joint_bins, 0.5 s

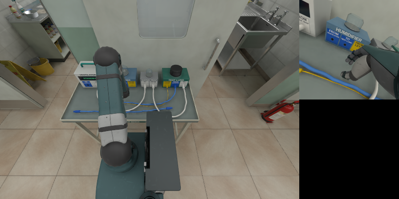R joints 82 51 117 -28 26, 165 -522 79, 27 -7 -96, -20 -98 1, 34, tips 15 22 124, 24 71 126, 6 72 125. Torso joints 763. Base. Head -90 54. Camera -60 100 885, 0 -58 -81, -100 0 0

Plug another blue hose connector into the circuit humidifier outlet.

126 129 129 124 124 91 128 128 128 128 128 128 128 128 128 128 128 128 128 128 128
